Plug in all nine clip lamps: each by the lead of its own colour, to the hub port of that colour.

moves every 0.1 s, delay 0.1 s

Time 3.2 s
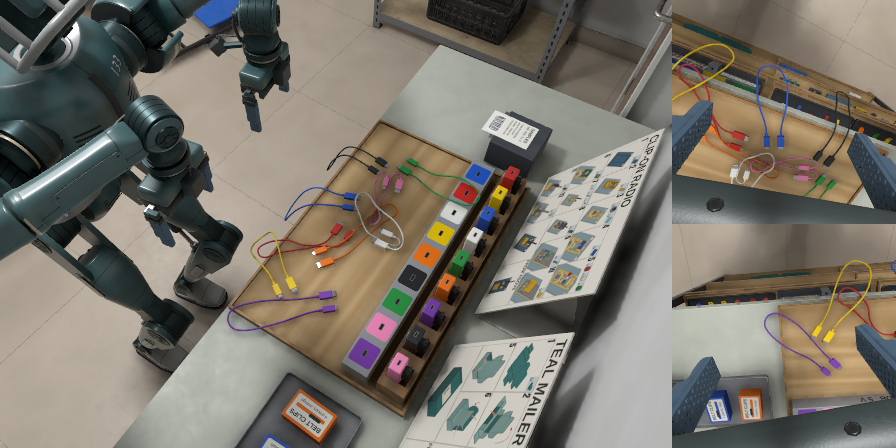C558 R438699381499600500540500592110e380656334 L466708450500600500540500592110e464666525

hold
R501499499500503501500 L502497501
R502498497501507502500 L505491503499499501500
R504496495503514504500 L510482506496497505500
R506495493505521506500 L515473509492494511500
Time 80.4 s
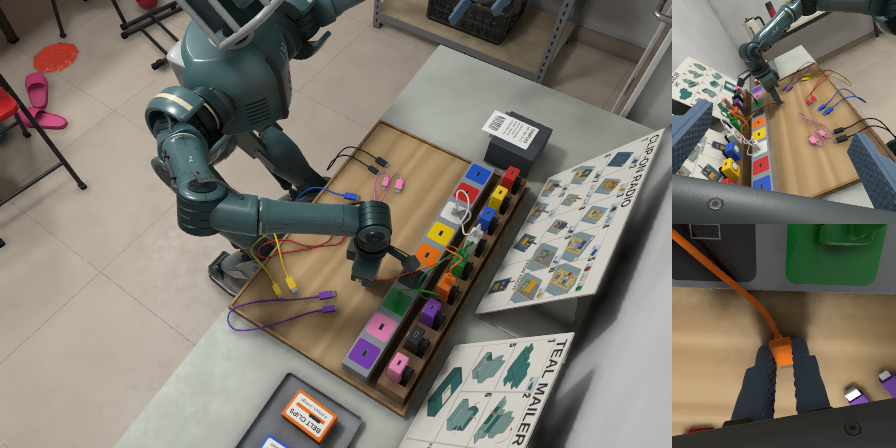C558 R517767388500600500471500404015e442704388 L571696508442520421444561556110e543716586

R500479500
R500465500500500499500
R504454502497502493500
R509447504493504482500e475479503
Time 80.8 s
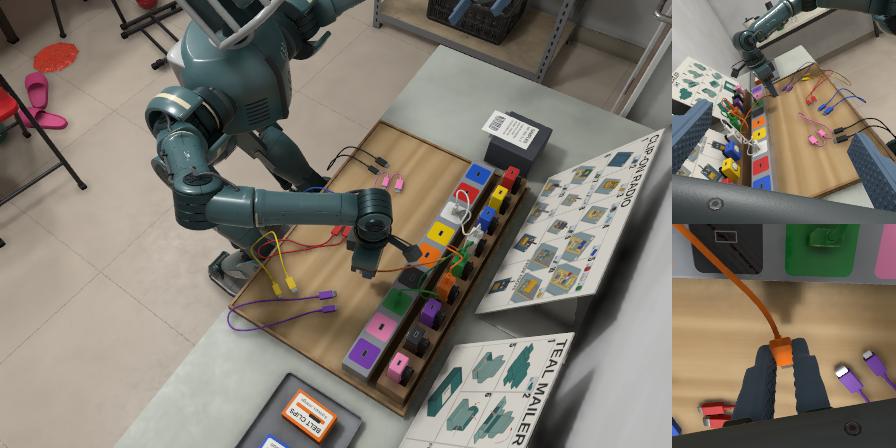C558 R518752388505600499469500405015e439699390 L571696508442520421444561556110e543716586

R517454510490506474500e471480502
R528469520489507471500
R534487527488507471500
R534502528487507471500
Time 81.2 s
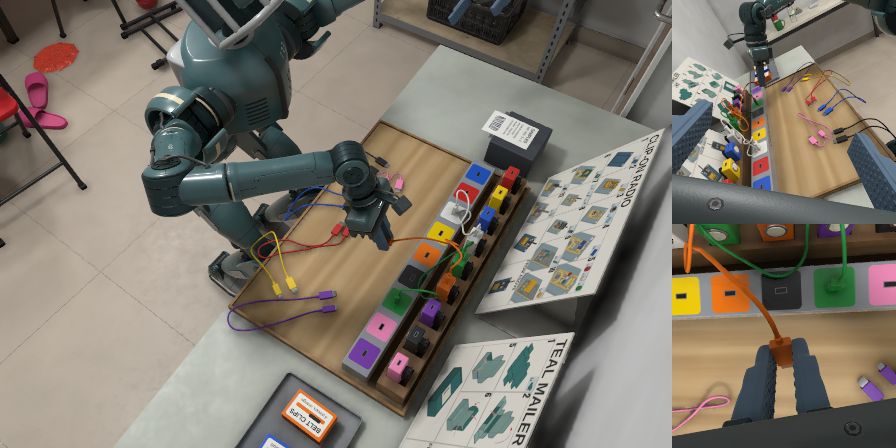C558 R528738396544588480460499409015e430692391 L571696508442520421444561556110e543716586

R529515522487507473500e506491508
R521526513488506477500e512495506
R517529505489505479500
R521523495490504481500
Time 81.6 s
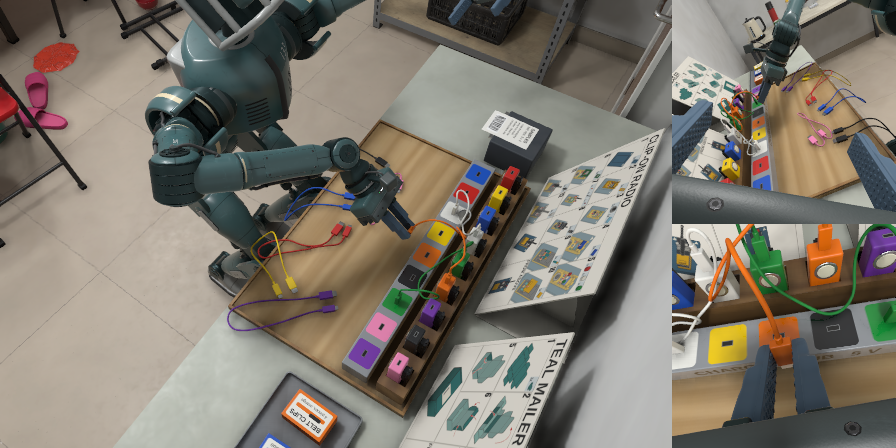C558 R538746403567564463452499412015e433690393 L571696508442520421444561556110e543716586

R526515487492504485500
R521507487495503491500
R513502491
R506500495499500499500
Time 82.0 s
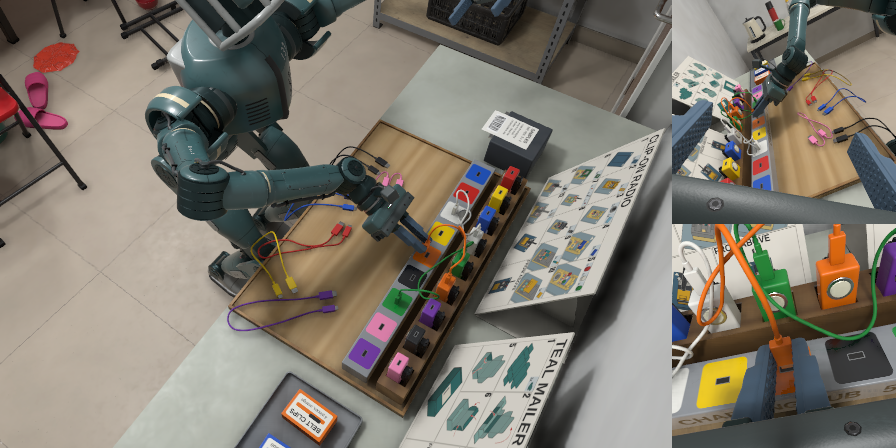C558 R547753398575547454448501415015e443698392 L571696508442520421444561556110e543716586

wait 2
R500500500
hold
R500503502
R500506505500501499500
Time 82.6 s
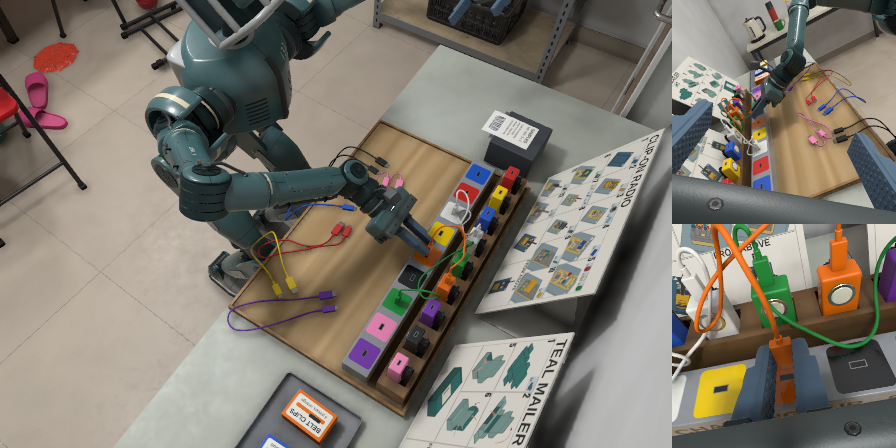C558 R548753398576547454448500415015e444699392 L571696508442520421444561556110e543716586

R500506504
R501505501
R500506500
R500507500
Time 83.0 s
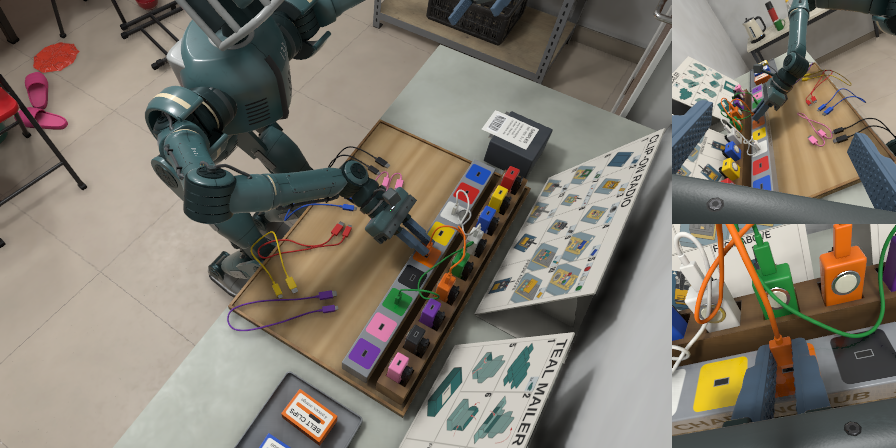C558 R548756399576546454447501415015e445700392 L571696508442520421444561556110e543716586

R500510500
R500514500
R500517500
R500516500
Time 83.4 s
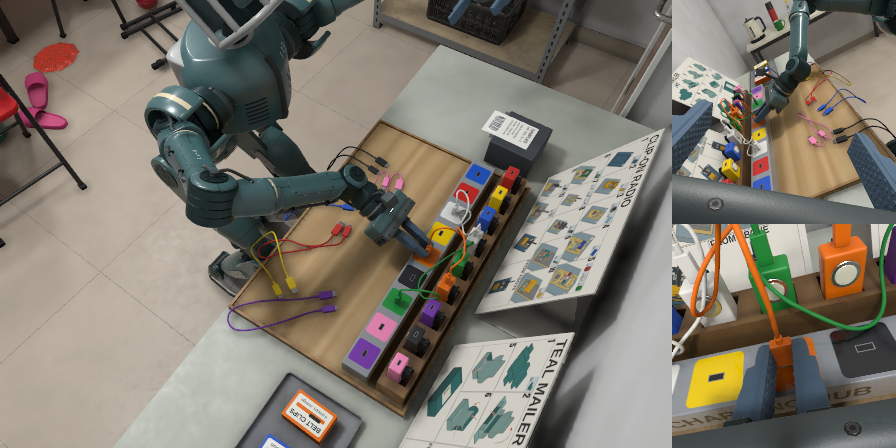C558 R548758399576544453447501415015e446703391 L571696508442520421444561556110e543716586

R500510500
R500505500
R500502500
R500499500e500495503
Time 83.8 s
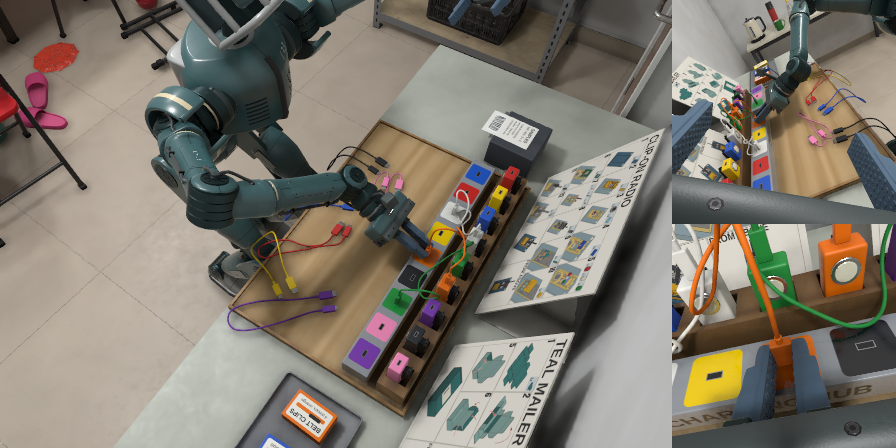C558 R548758399576545453447501415015e446703391 L571696508442520421444561556110e543716587

hold
hold
hold
hold
R500499500500500500510
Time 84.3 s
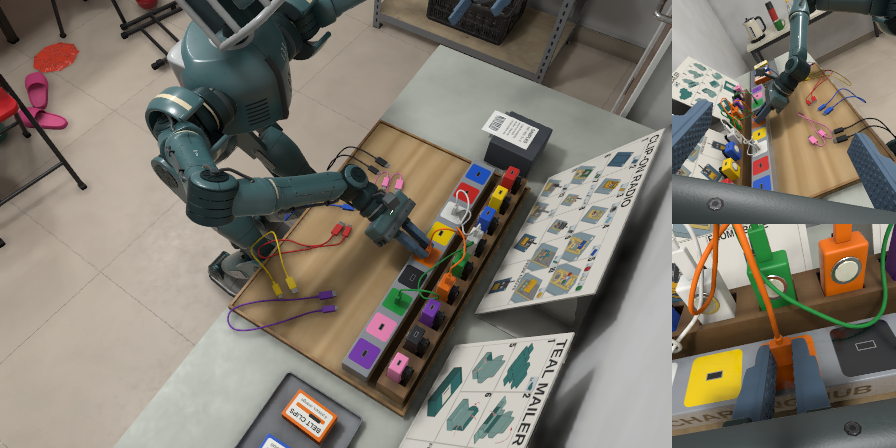C558 R548758399576546454447501415015e446702391 L571696508442520421444561556110e544716586

R500499500500500500505
R500499500
hold
R497498502
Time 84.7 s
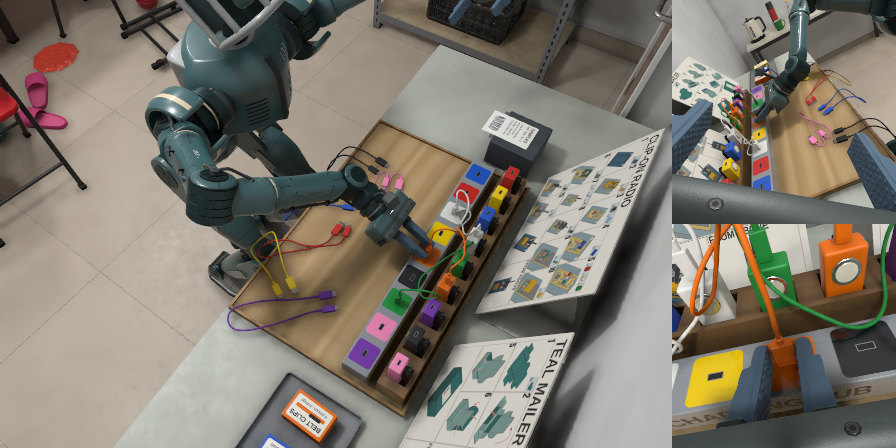C558 R548758399576546454447501415020e446702391 L571696508442520421444561556110e544716586

R490495507
R479491514
R468485524e482487499
R466485530502496503500e477483500
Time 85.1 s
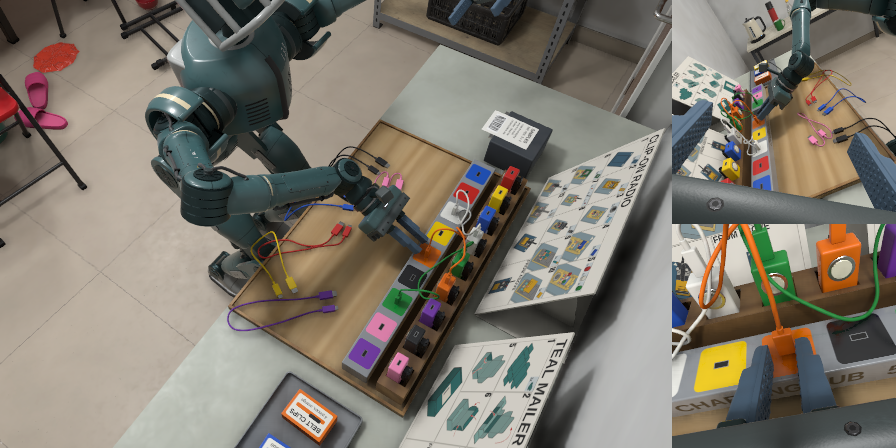C558 R541755404576546454447501415020e441698391 L571696508442520421444561556110e544716586

R474490532505486510500e472484500
R483497531507479517500e472486500
R489500530507476520500e480496498
R493501528506475520500e490499499
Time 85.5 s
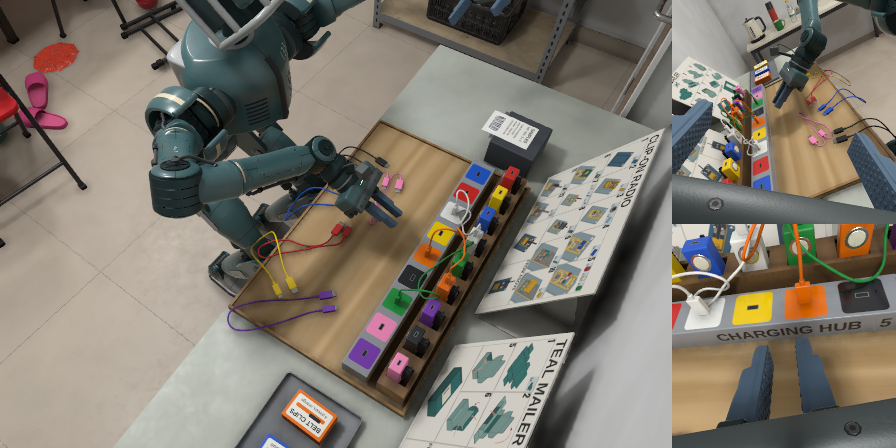C558 R531751416575559470463500407020e432693391 L571696508442520421444561556110e543716586

R495502526504475521500e501497502
R496502525502475521500
R496504524500474521500
R495504523498474521500
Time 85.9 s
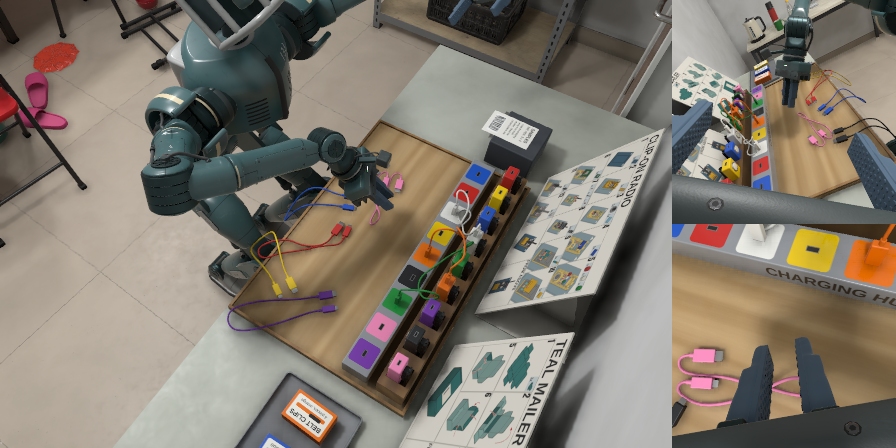C558 R528751427558582500500500400020e431693391 L571696508442520421444561556110e543716586

R495504522496474521500
R496503520494475521500
R496503518492475520500
R497502517490475518500
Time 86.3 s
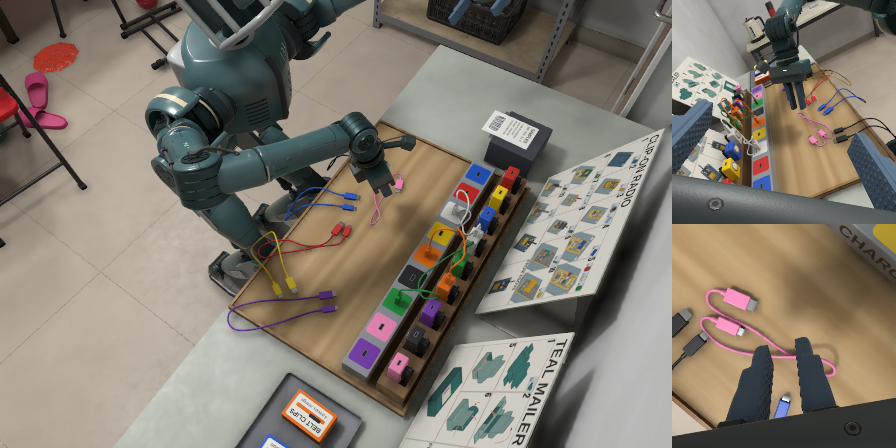C558 R526753438522597511543500410020e449693398 L571696508442520421444561556110e543716586

R498502517488475517500
R499502517486475516500
R499502516485475515500e532493536
R500501516484475513500e528489540
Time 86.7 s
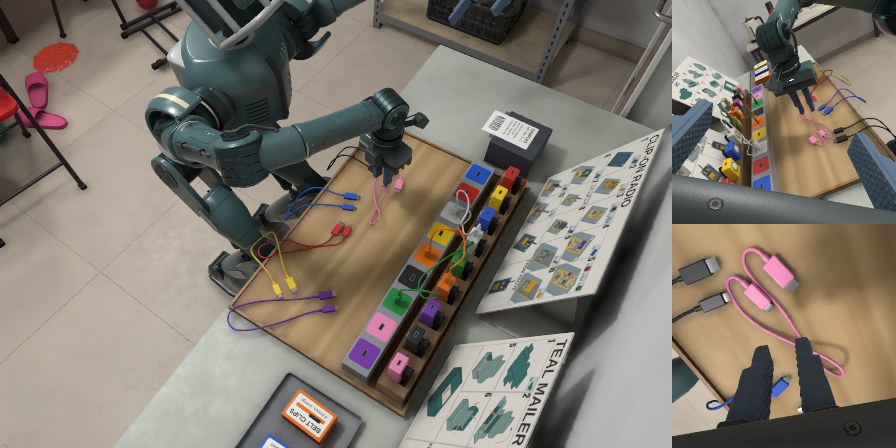C558 R525754445498600498571500430020e461692408 L571696508442520421444561556110e543716586

R502502516483476511500e525491541
R502504516483478509500
R502507514485481506500
R502509509490487503500 L500500500
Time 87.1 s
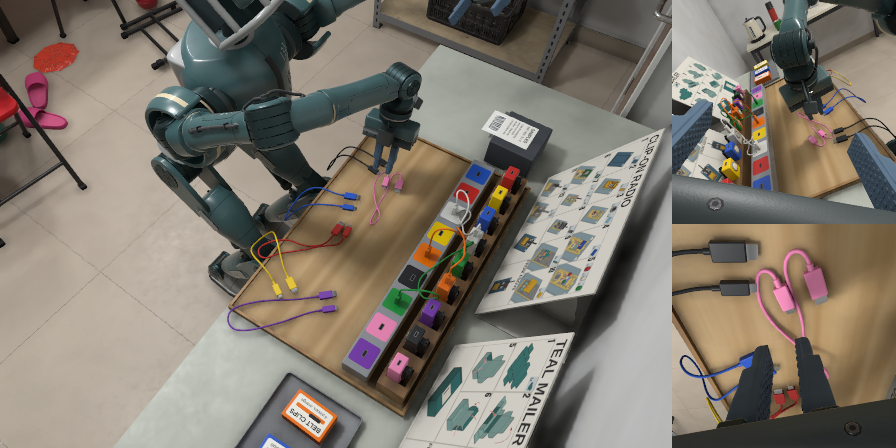C558 R525755453487593466593500464020e474689428 L571696508442520421444561556110e543716586

R501511504495494502500
R501510501
hold
R500501500
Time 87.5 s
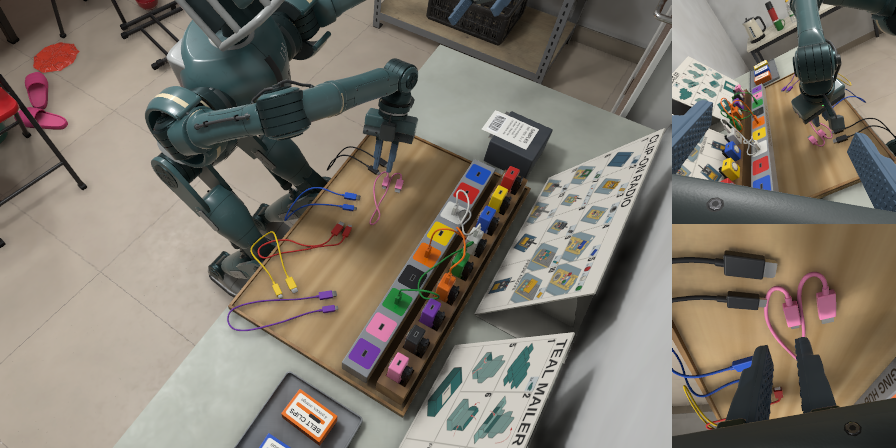C558 R526759454488590458596500472020e476690431 L571696508442520421444561556110e543716586

hold
R500500500500499500500
hold
hold
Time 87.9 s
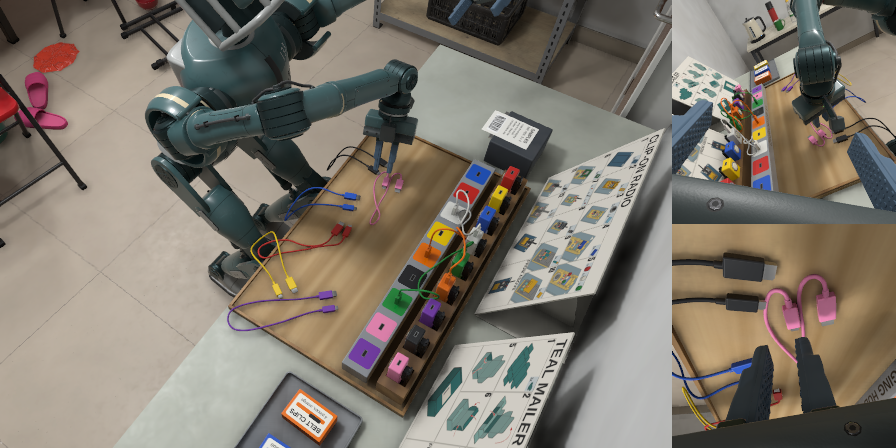C558 R526759454488590458596500473020e476690431 L571696508442520421444561556110e543716586

R503505499499501500500
R506511498
R506517498498500500500
R504519499498500500500
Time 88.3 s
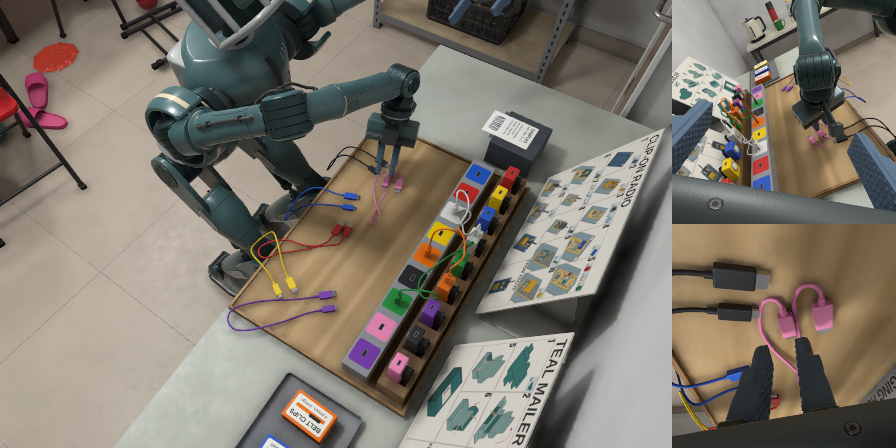C558 R527763454488590457596500472020e477692431 L571696508442520421444561556110e543716586

R502516500
R501510500
hold
hold
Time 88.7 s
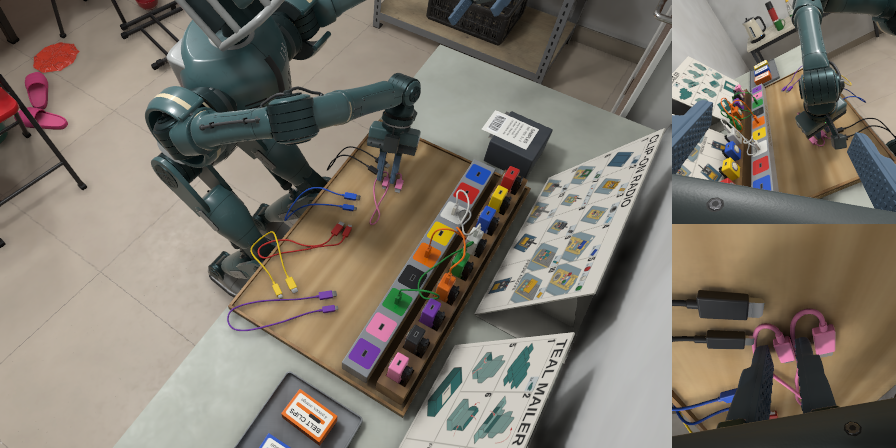C558 R528768454488589456596499472020e480695432 L571696508442520421444561556110e543716586

R500502500
hold
R500501500500500500490
R500501500500500500490
R500502500500500500490
R499502500500500501487
hold
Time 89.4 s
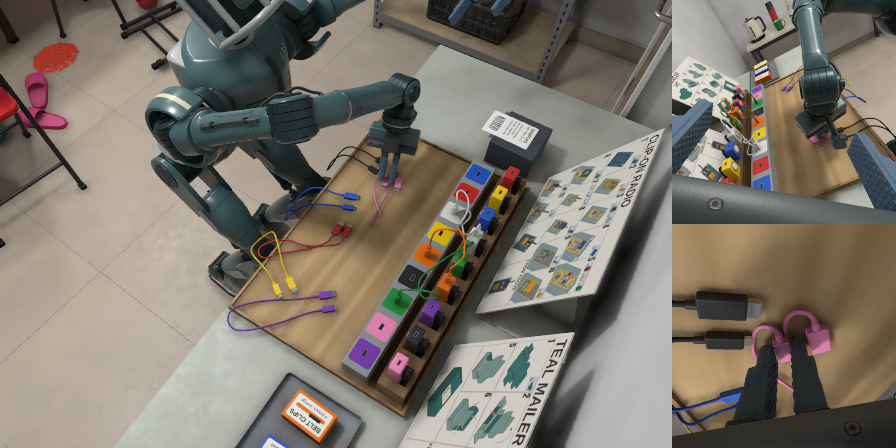C558 R528768454488589455596499472012e480695433 L571696508442520421444561556110e543716586

hold
R499501500
R499495500
R498487498501500500500
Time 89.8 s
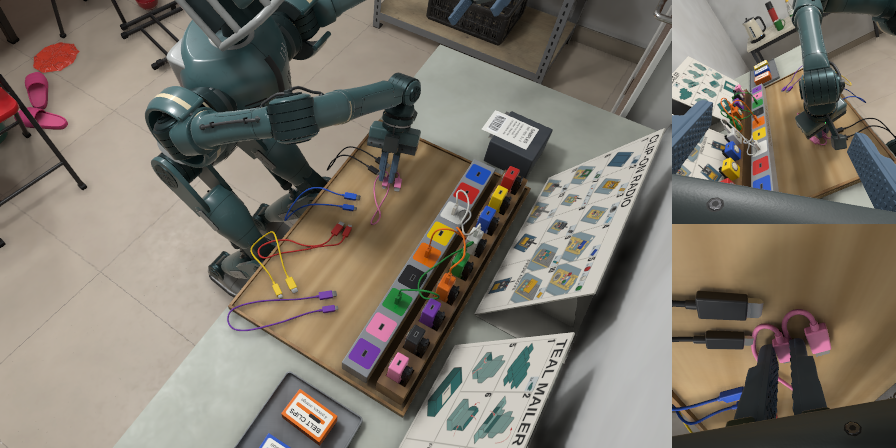C558 R528768454487589455596500472012e479695433 L571696508442520421444561556110e543716586

R494478490503504499500
R489474479507508498500
R483477467510512496500
R478483458513516494500e460490453
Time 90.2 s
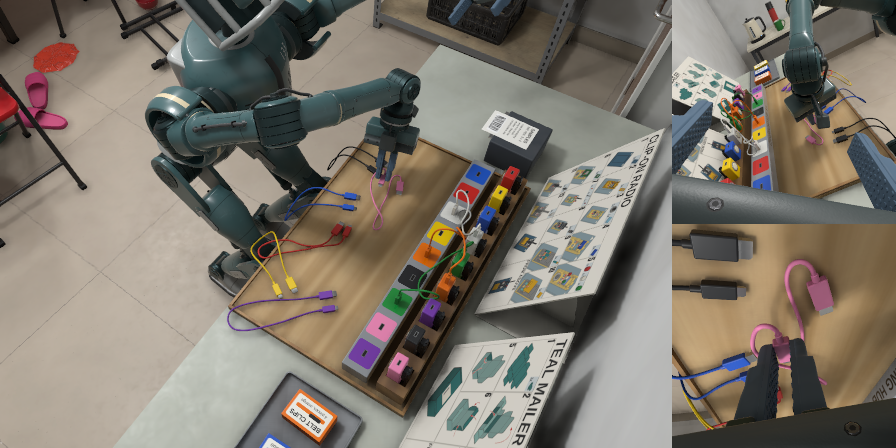C558 R524758445486593466592499462012e471690421 L571696508442520421444561556110e543716586

R477486455514519492500
R477488454515521491500
R477489454515522489500
R478490453514523487500
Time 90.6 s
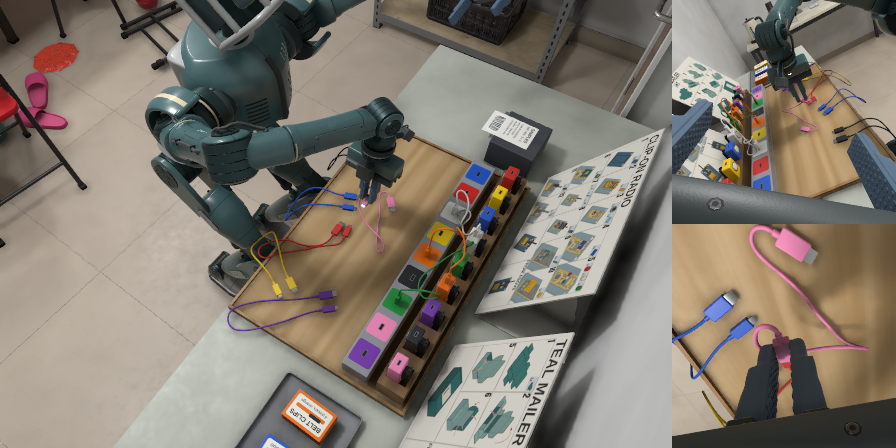C558 R514752424494599492576499434012e448690399 L571696508442520421444561556110e543716586

R480490454513523485500e440513468
R481490454512524484500e440516474
R483490454511524483500e441520480
R484491452509523483500
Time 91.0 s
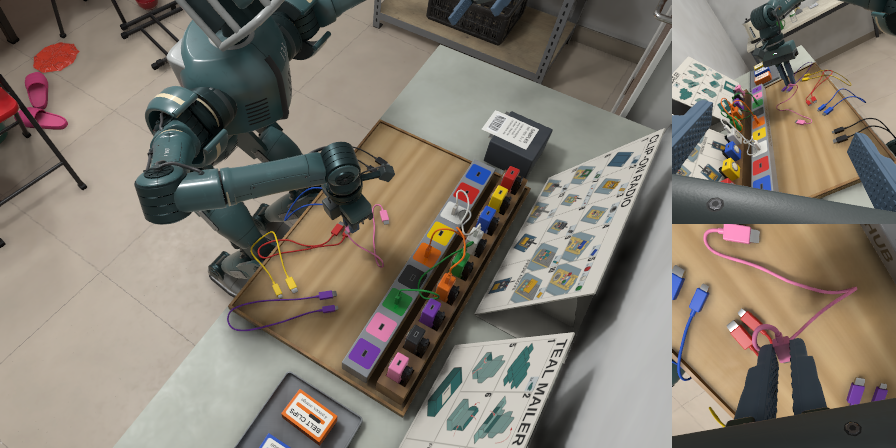C558 R506747403519598509547500412012e421698387 L571696508442520421444561556110e543716586

R486490452507523482500
R487489451505524481500
R489489448503524480500
R492489445501524480500
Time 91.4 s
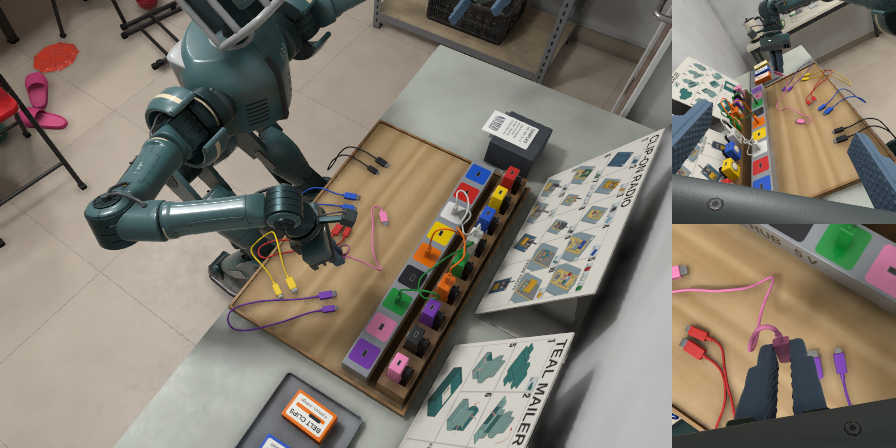C558 R501742381549587506512500401012e400711383 L571696508442520421444561556110e544716586

R498489442499524480500
R505489442498523480500e484512502
R518491445496522481500
R530492450494521483500
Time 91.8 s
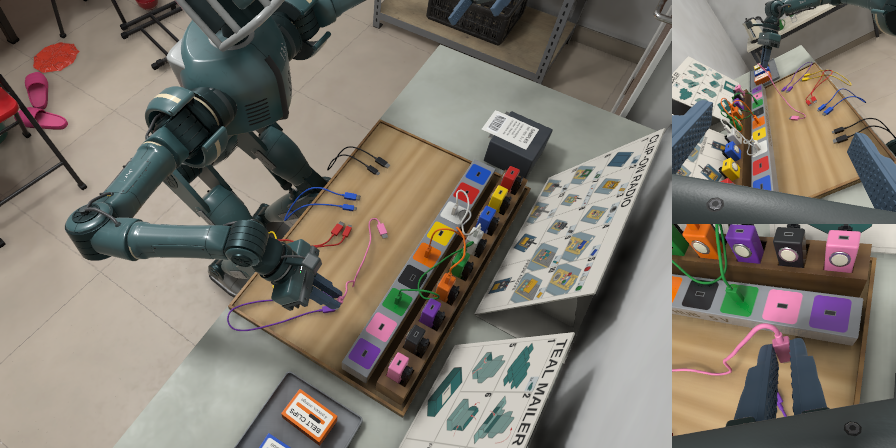C558 R502738359570570486480500402012e393717383 L571696508442520421444561556110e543716586

R540496456494520485500
R543499462494518486500
R539503471494513489500
R531506479495509493500
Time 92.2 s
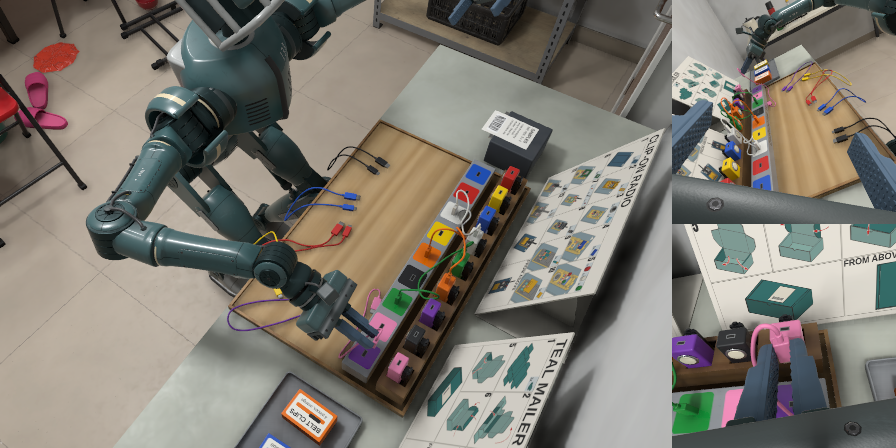C558 R521737339576550459452501412012e406713381 L571696508442520421444561556110e543716586

R522507486497505496500
R514506493
R506503498499501500500
hold
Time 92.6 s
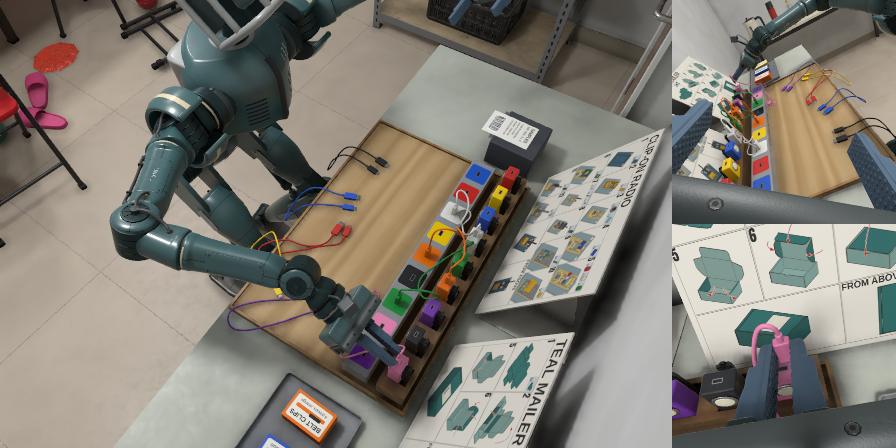C558 R528739335575546453447500415012e413712381 L571696508442520421444561556110e543716586

hold
hold
R501501502501500500500
R501502503
R501504502500501499500
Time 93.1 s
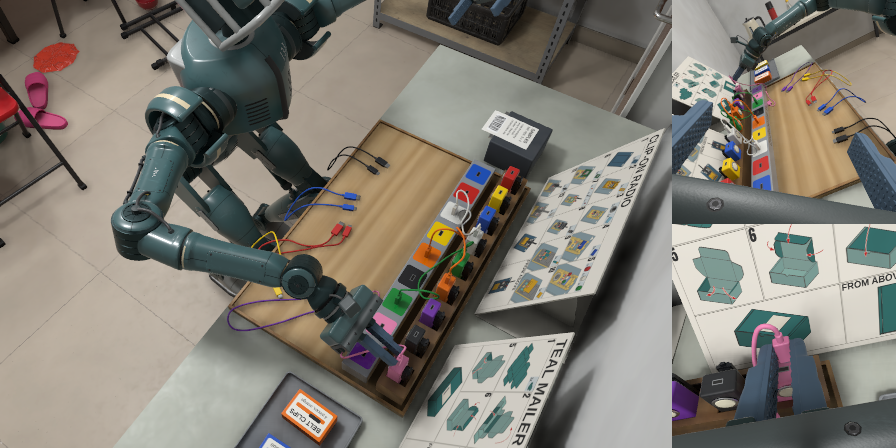C558 R528740335575546453447500415012e414712381 L571696508442520421444561556110e543716586

R500505500
R500506500500500500500
R500508501
R500512500
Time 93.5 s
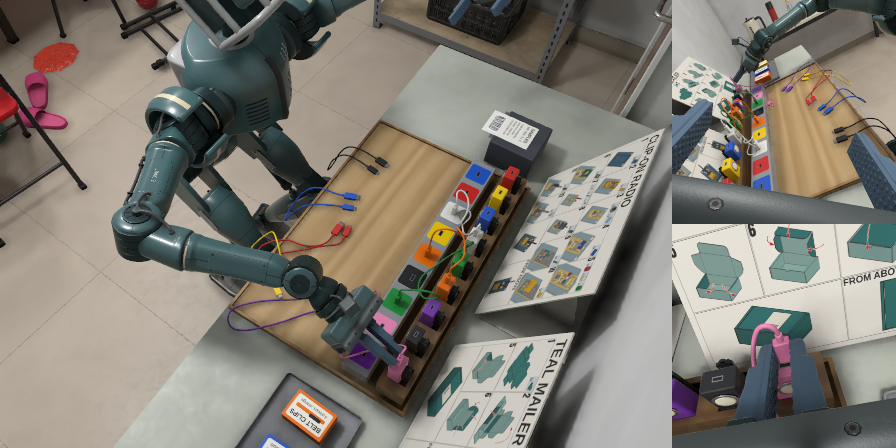C558 R528742336575546453447500415012e413713381 L571696508442520421444561556110e543716586

R500517500
R500522500
R500524500
R500519499
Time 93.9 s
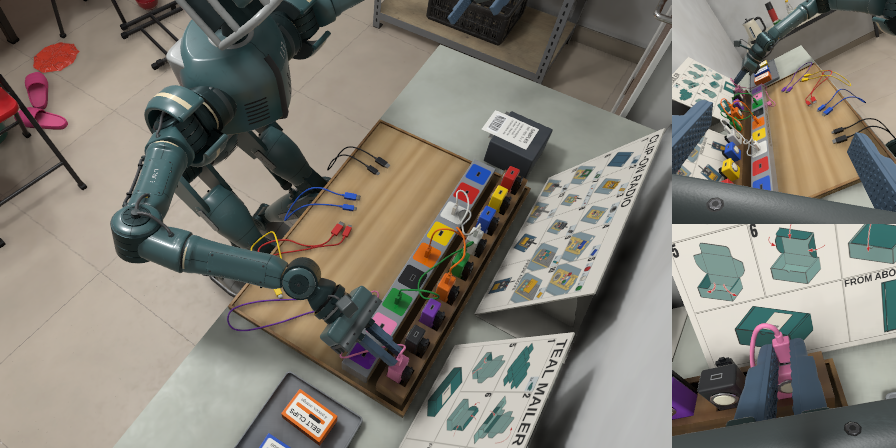C558 R528742336577541452447500415012e413715380 L571696508442520421444561556110e543716586

R500512499
R500508499
R500505499
hold
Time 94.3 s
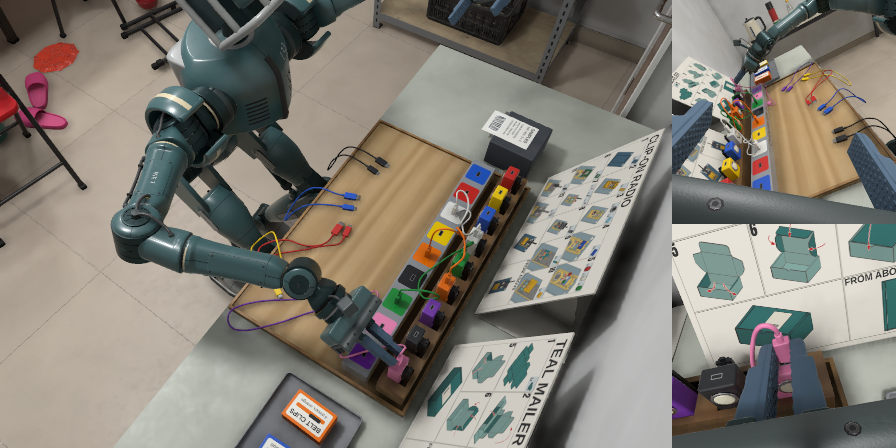C558 R528742336576544453447501415012e413714381 L571696508442520421444561556110e543716586

hold
R500509500
R500513500
R500519500
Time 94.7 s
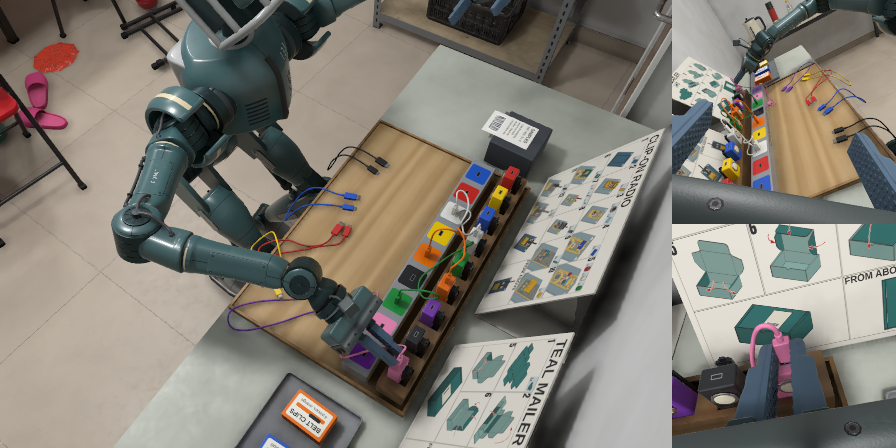C558 R528742336576544453447501415012e413714380 L571696508442520421444561556110e544716586

R500524500
R500529499
R500531499
R500523499
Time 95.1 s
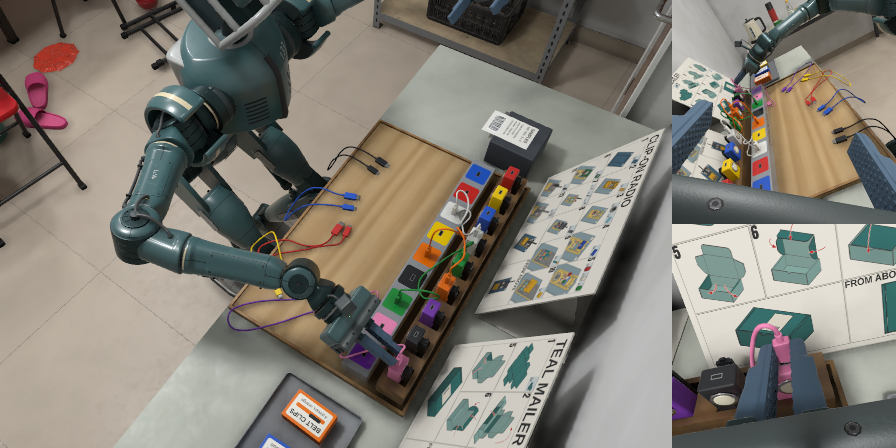C558 R528742336578540451447500415012e412716380 L571696508442519421444561556110e543716586

R500514499
R501509499
R501505499e505494501
R500504499e503494501
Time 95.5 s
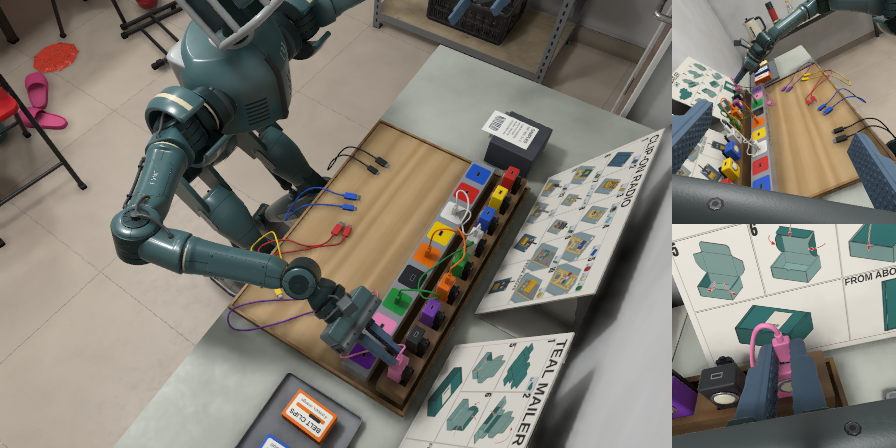C558 R528742336576544452447500415012e413715380 L571696508442520421444561556110e544716586

hold
hold
hold
R500496499501500500500
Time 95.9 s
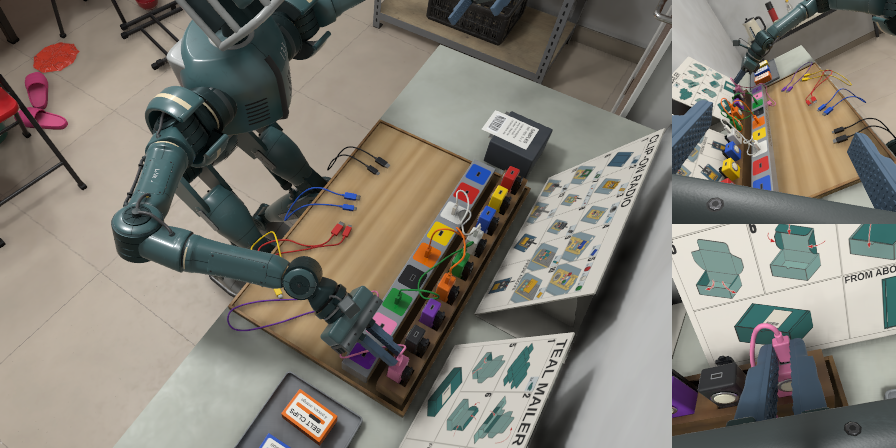C558 R528742336576545453447501415012e413714381 L571696508442520421444561556110e543716586

R500489499
R499486497500500499500
R497491496499500498500
R497497496
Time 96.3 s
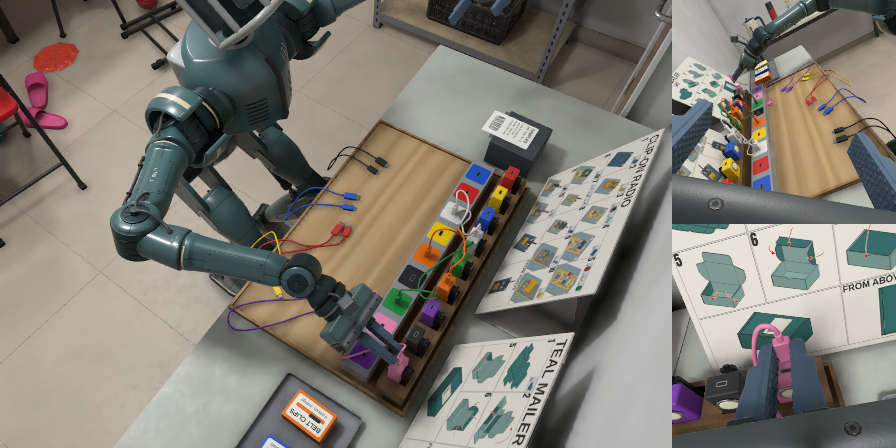C558 R527738335576544453447502415012e412713381 L571696508442520421444561556110e543716586

hold
hold
hold
R503505504501501500500
R506509508
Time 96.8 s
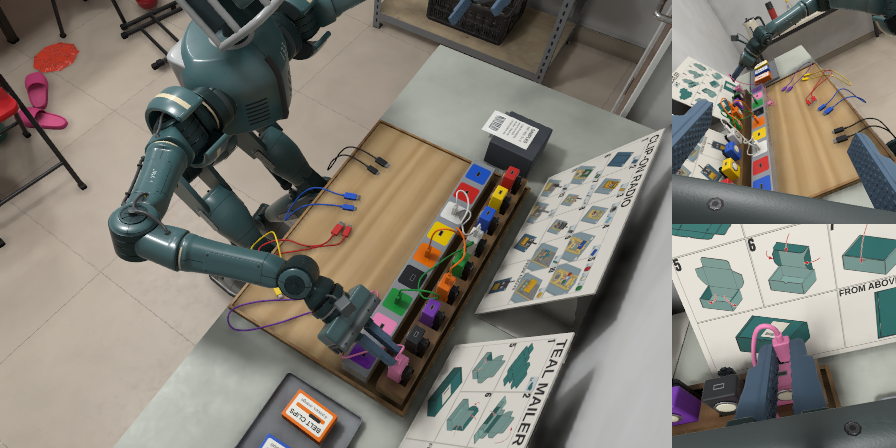C558 R527738334577544453447502415012e412713381 L571696508442520421444561556110e543716586

R505509506
R502507502
R500506500
R500506500
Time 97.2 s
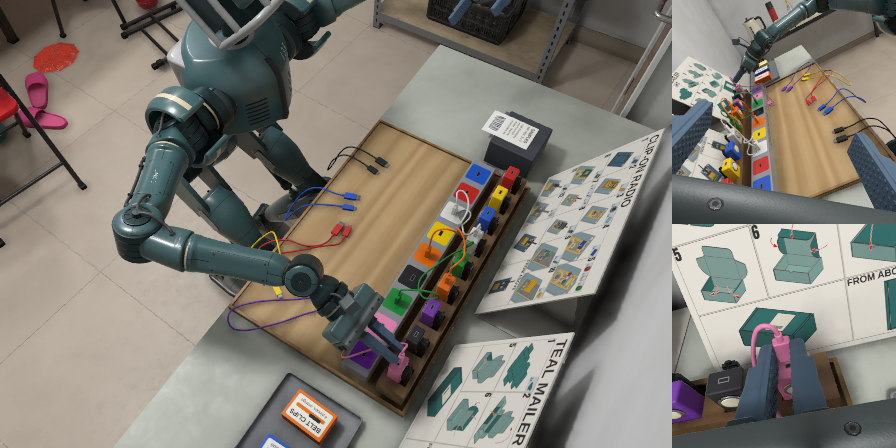C558 R529741337576544453446502416012e413714381 L571696508442520421444561556110e544716586

R500505500
hold
R500504500501500500500
hold
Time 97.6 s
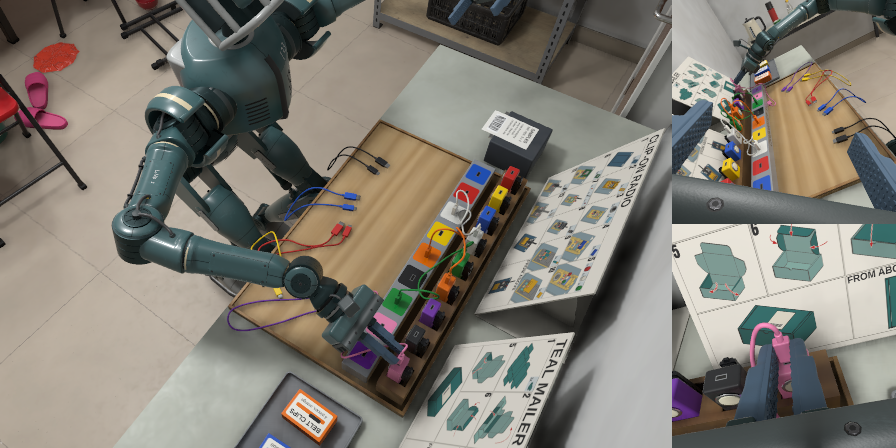C558 R529742337576543452446503416012e413715380 L571696508442520421444561556110e543716586

hold
R500511500
R500517500
R500522499
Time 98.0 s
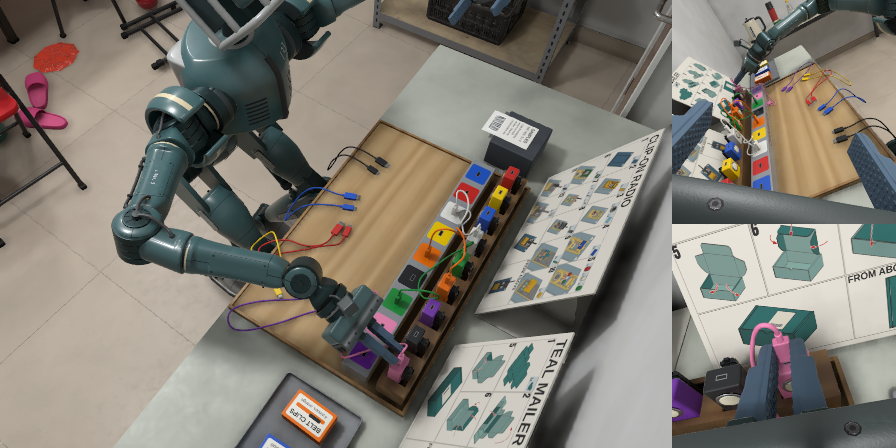C558 R529742337577542452446503416012e413715380 L571696508442520421444561556110e544716586

R500524499
R500519499
R500512499e504494501
R501506499e504491502
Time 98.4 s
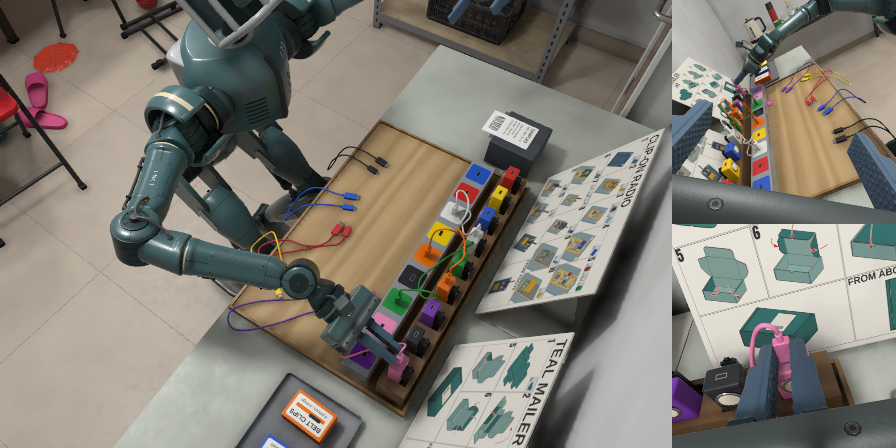C558 R528743337578540452446503416012e412716380 L571696508442520421444561556110e543716586

R501503499
R501502500
hold
hold
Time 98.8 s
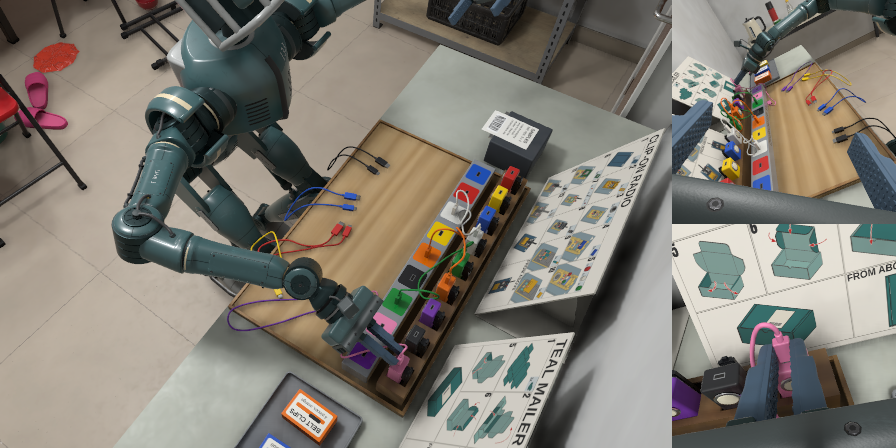C558 R529743337577543453446503416012e413714380 L571696508442520421444561556110e543716586

R500507500
R500511500
R500517500
R500522500
